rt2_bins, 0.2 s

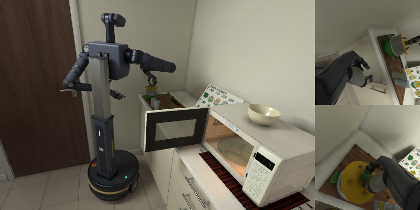R 455 -204 166, 0 0 -100, 65 -76 0, 22, tips 16 28 124, 23 64 125, 6 65 125, -10 43 55, -22 42 50. L 240 9 61, -1 -98 -18, -84 -9 53, 10, tips 15 -30 124, 15 -64 125, 6 -44 74, -10 -40 66, -22 -39 59. Base. Camera -1109 -837 701, 86 30 -41, 36 -93 6

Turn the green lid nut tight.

0 128 128 128 128 128 128 230 125 99 140 131 143 134 128 140 134 128 128 128 128 128 128 128 128 128 128 128 128 230 128 128 128 128 128 128 128 128 128 128 128 128 128 128 128 128 128 128
